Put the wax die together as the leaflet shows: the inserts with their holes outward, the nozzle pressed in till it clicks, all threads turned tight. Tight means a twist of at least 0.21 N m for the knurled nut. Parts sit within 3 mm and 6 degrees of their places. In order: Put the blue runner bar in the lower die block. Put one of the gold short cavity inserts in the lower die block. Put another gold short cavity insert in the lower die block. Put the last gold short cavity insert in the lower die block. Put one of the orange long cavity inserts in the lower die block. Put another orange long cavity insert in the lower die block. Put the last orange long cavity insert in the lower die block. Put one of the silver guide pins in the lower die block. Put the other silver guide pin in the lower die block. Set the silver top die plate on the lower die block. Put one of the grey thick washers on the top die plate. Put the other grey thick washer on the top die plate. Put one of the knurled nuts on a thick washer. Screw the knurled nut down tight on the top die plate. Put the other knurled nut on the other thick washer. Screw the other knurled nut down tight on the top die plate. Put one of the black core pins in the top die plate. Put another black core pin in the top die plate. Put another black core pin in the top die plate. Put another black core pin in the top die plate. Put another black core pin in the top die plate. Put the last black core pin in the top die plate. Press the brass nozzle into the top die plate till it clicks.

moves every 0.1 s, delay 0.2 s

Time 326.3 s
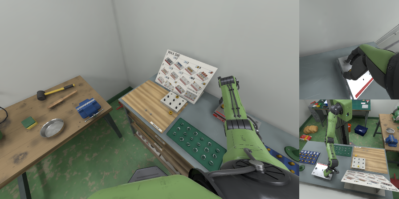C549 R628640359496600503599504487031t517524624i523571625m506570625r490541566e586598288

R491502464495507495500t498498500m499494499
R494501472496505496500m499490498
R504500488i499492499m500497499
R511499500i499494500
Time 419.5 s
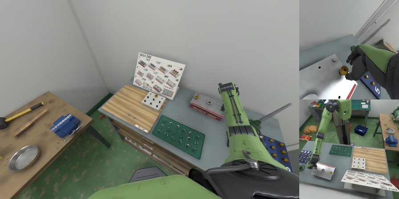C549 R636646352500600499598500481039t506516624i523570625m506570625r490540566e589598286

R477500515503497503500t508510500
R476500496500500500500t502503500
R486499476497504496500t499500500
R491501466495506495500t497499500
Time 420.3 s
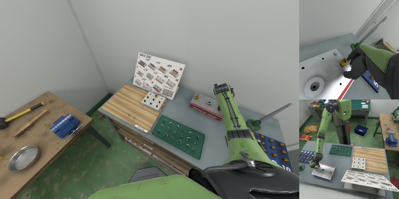C549 R628646346504600498598496478032t515524624i523572625m506570625r490540566e589603279

hold
R502500500
hold
hold
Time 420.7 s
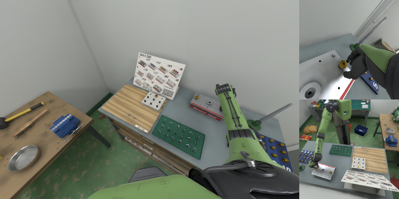C549 R631646346503600497597496478031t515523625i523570625m506570625r490540566e589601280

hold
R507500499
R512499499499500500500
R510499508501499501500
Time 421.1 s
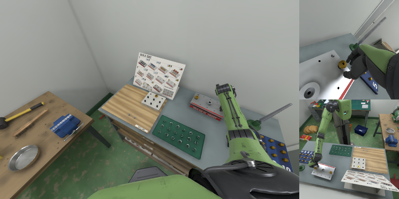C549 R632646346504600497597496478031t515523625i523570625m506570625r490540566e590601280

R504500518503497503500
R504500524504496504500
R506500524504496504500
R497499521504496503500t505505499
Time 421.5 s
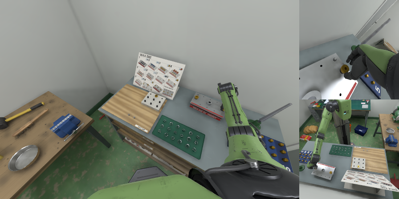C549 R635646352500600499598500481036t511519625i523570625m506570625r490540566e589599285

R486500512502497502500t504506499
R484499495499500499500t501501500
R489499478497504496500t499499500
R493500470496506495500
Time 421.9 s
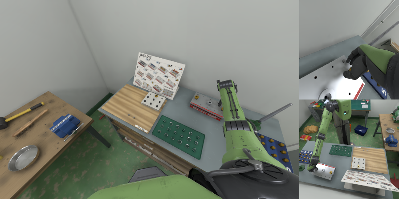C549 R631646356497600502599503484031t516524624i523570625m506571625r490540566e587598287

R494502470496506495500
R504500480497504497500
R515498495498501499500
R516498511500499502500
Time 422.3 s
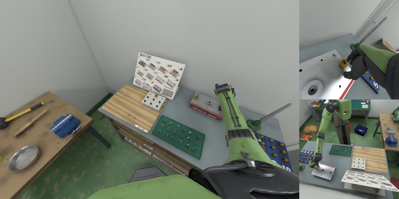C549 R630646345504600497597495478032t515523624i524570625m506571625r490540566e589602279

R509501520503497504500
R505501523504496504500
R505500524505496504500t506502501
R497499521504496503500t509505501
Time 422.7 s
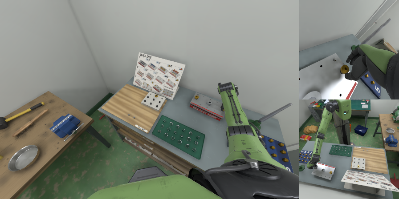C549 R635646351500600499598500481036t508519624i524570625m506570625r490540566e589598285

R487500513502497502500t506506500
R484500495499500499500t501502500
R489499478497504496500t499500500
R492500469496506495500
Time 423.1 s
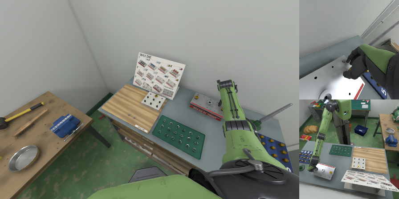C549 R631646356497600502599503484031t517524625i524570625m506571625r490540566e586598287

R493501470496506495500
R498501482
R505499495
R506499502
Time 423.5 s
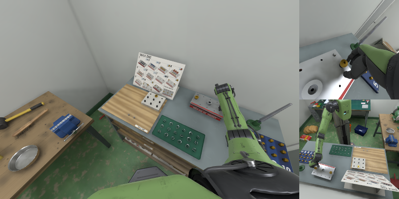C549 R629646346504600497597496478032t516524625i524570625m506571625r490540566e589602279

hold
R501500500
hold
hold
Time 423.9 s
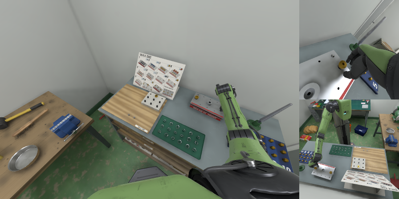C549 R631646346504600497597496477032t516524625i524570625m506570625r490540566e589601280

hold
R501501505500497501500t499498500i500502500m500501500
R502501510500493501500
R502501513500488500500
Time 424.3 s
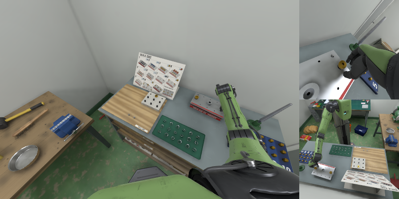C549 R631646346503600497598496479032t515523625i524570625m506571625r490540566e589601280

R501501512500485499500m500501500
R500501508499484498500
R499501504498485497500
R499500501497485496500
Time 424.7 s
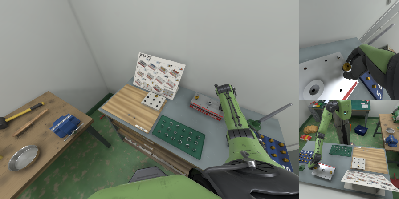C549 R632647351505600497600495498035t515522625i524572625m506572625r490540566e590602279

R499500500497485496500
R499500500498485495500
R498501500498485495500
R498500500499490497500
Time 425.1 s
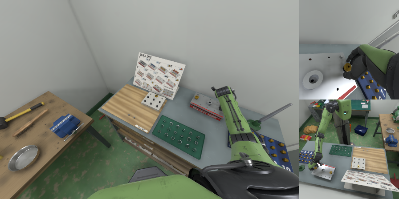C549 R632647351512599494598489519035t515522625i524572625m506572625r490540566e592603275

hold
R500500501500499500500
hold
R500500500500500500500
